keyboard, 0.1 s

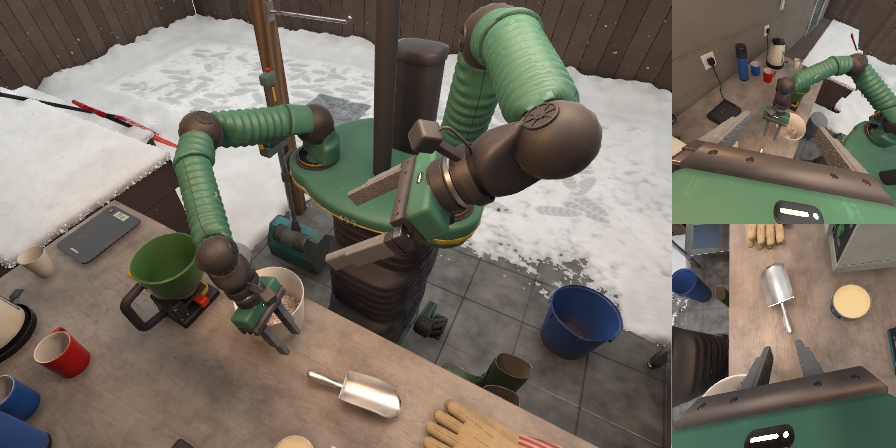R -147 738 378, 37 92 -16, -39 -1 -92, 40. L -4 367 354, -75 62 22, 26 -3 97, 110. Base. Camera 1750, -4 71 70, 100 6 0

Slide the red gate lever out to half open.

R> a19 r9 w12 i2 e1 j5
